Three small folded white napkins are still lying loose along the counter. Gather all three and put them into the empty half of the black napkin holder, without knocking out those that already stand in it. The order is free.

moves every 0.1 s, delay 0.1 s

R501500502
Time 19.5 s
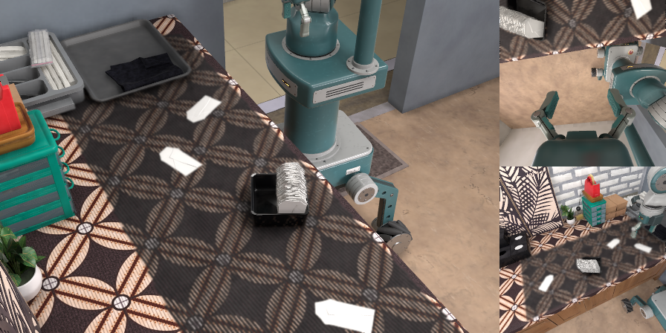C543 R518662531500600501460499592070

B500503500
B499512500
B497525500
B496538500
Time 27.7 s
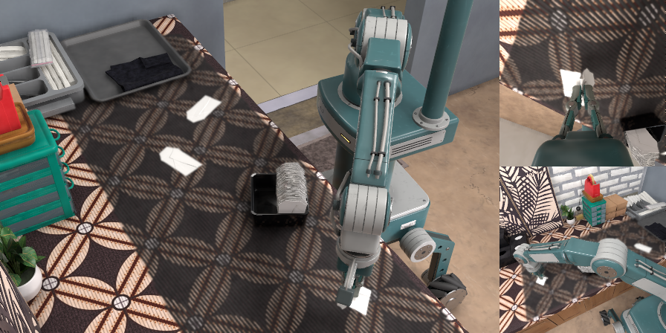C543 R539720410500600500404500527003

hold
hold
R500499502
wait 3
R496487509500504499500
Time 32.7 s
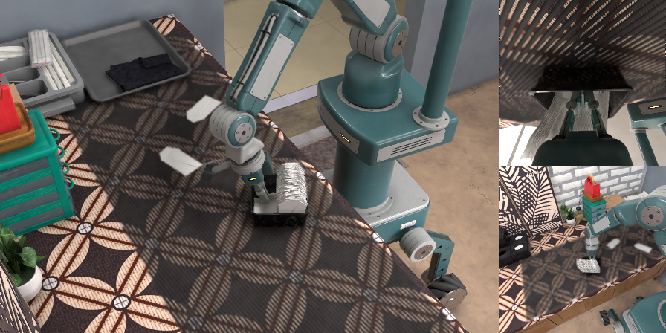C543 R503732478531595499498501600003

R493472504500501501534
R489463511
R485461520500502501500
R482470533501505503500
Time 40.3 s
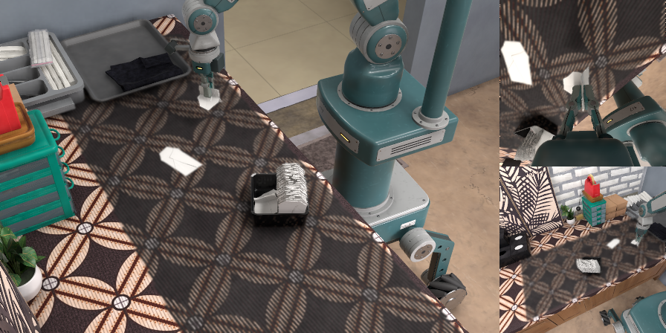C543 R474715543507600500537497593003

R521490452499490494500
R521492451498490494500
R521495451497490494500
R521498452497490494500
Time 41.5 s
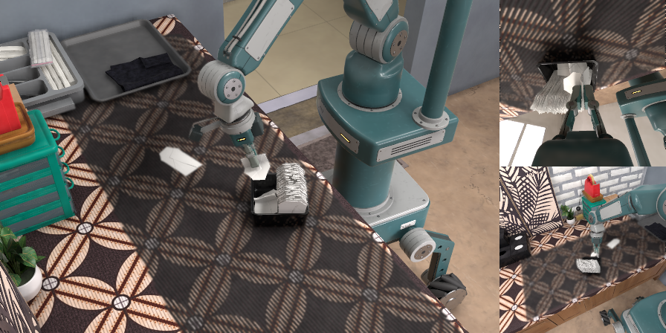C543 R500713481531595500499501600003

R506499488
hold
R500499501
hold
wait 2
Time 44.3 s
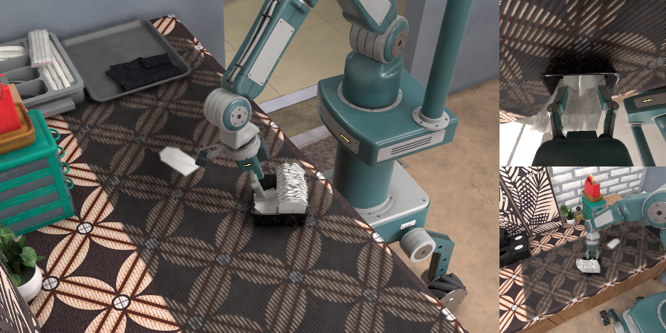C543 R498719480530595499497502600045

R472483523496485506500
R471490524497484506500
R470492524497484506500
R470495525497484507500
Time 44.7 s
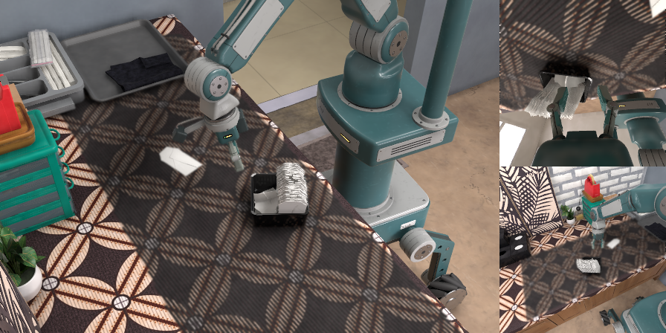C543 R486712489523597499475506597045

R470497526497483507500
R471501525498483507500
R471504524498484507500
R471508524498484507500
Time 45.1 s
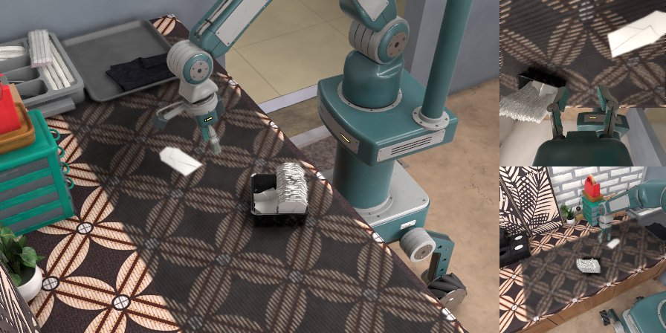C543 R474712498514599500453507588045

R471512524499483507500
R473515523500483507500
R474516521500485507500
R478516519500490504500
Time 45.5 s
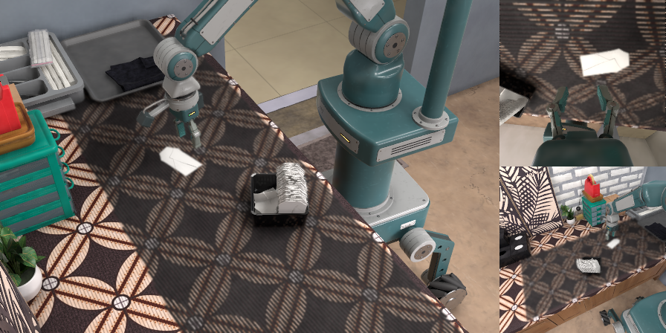C543 R459719509503600500430502571045

R483513515500495502500
R491507509
hold
hold
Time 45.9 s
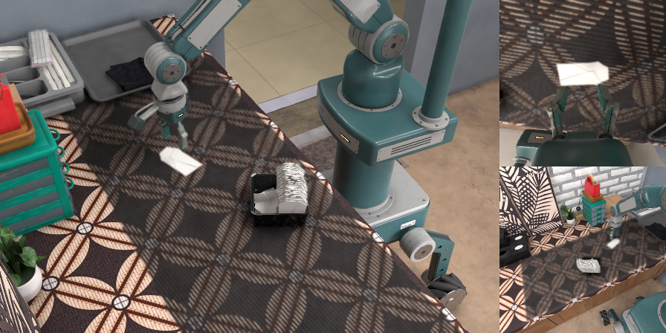C543 R453724514500600500425500566045

hold
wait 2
R501498500
hold
hold
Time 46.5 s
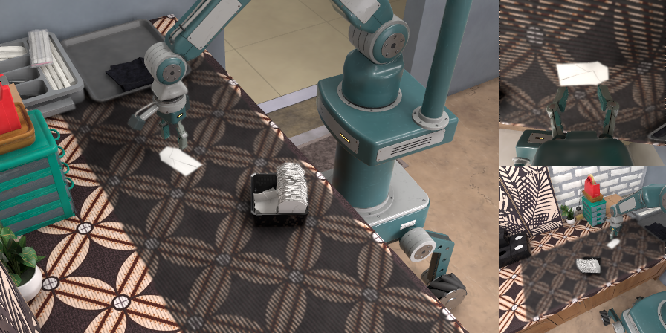C543 R453724514500600500425500566045

hold
R503510502
R504521503
R504526503
R503525502
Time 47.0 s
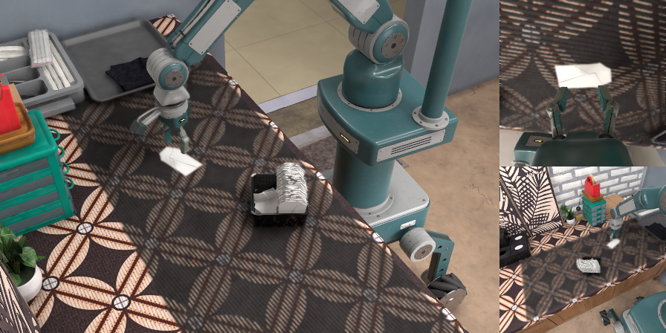C543 R454730514500600500425500566045

R502521502
R501513501
R500506501
hold
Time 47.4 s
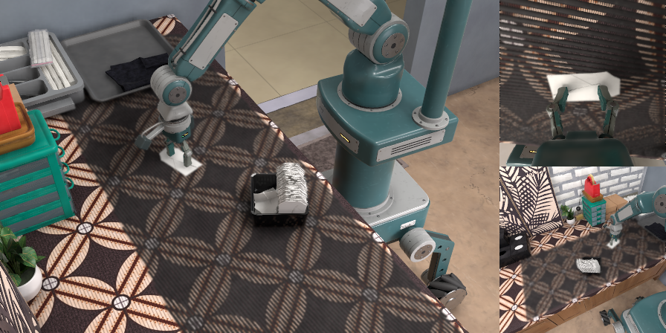C543 R455738515500600500425500566045

hold
R500502501500500500490
R500502501500500500490
R501501501500500500490
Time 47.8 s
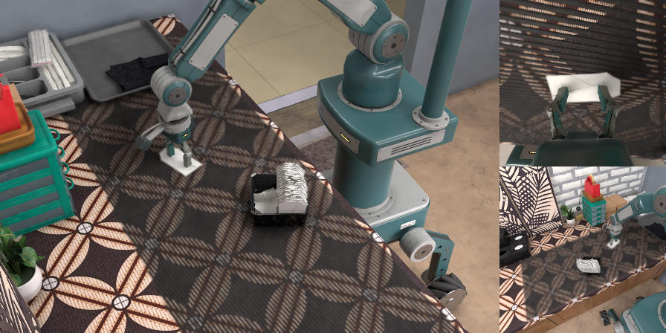C543 R455738515500600500425500566040

R501501501500500500490
R501501501500500500490
R501501501500500500490
R501501501500500500490
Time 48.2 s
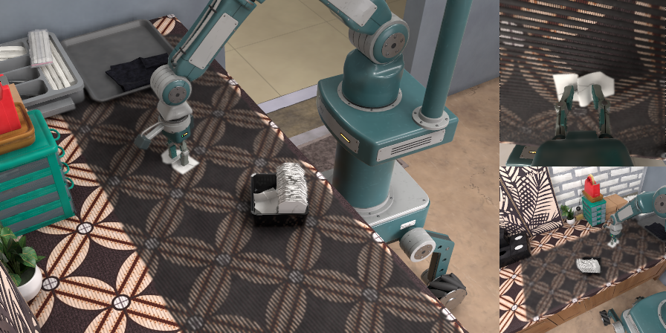C543 R455737515500600500425500566026

R501500501500500500490
R501493501500500500491
R501484501500500500494
R501473501
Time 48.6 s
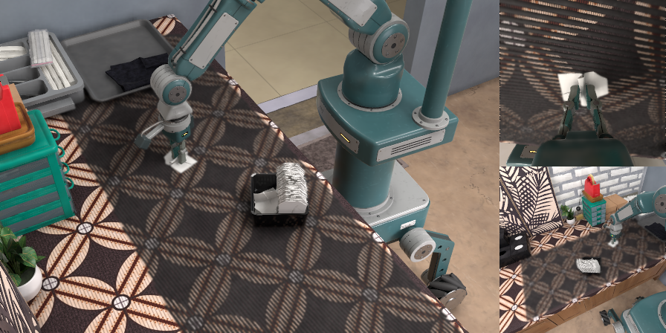C543 R455736515500600500425500566009

R501467501500500500495
R501467501
R501473501
R500485501
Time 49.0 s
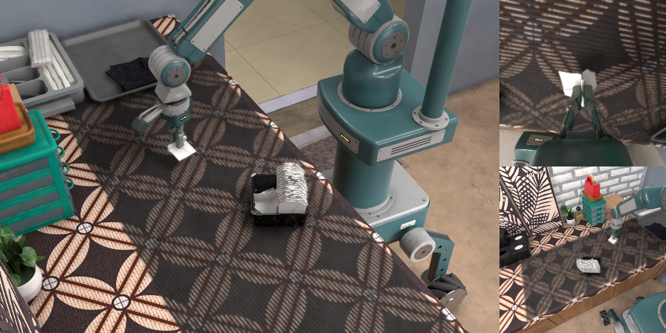C543 R455723514500600500425500566003

R500495501
hold
hold
R510492494499504498500
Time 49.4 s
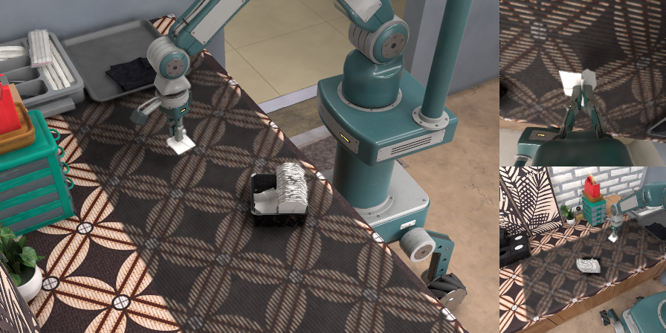C543 R455721514500600500425500566003

R520486486499508497500
R524485482500512496500
R526487481501516493500
R527488480501517493500
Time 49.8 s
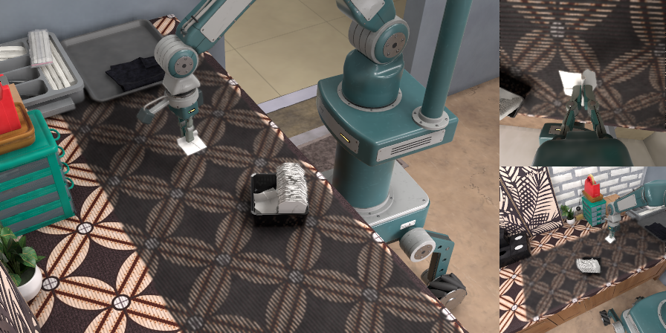C543 R465716507507600500438504579003

R527489480501517493500
R527491480501517493500
R527493479502517493500
R528495479503517493500
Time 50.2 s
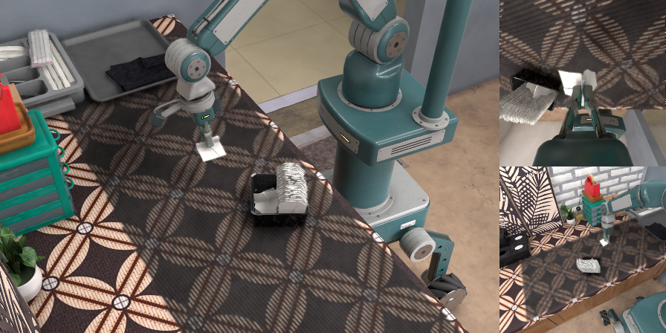C543 R476712497517599500461507592003

R528497480503516493500
R527498480503516493500
R528499479503517493500
R529500478503515494500
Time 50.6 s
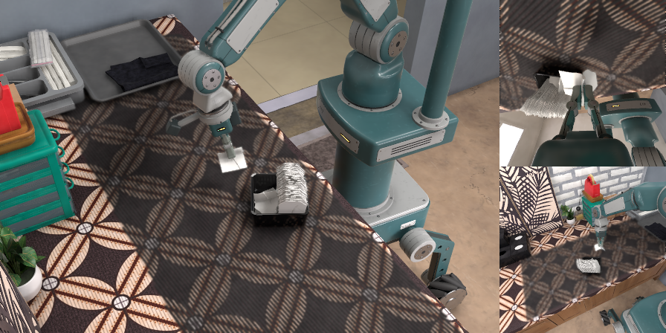C543 R489712488526596500487504599003

R530501478503512495500
R527503480502507497500
R521503484
R512501492
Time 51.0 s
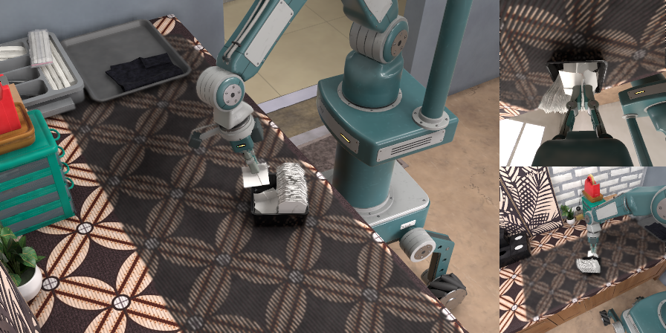C543 R500713479531595500498501600003

hold
hold
hold
hold
hold
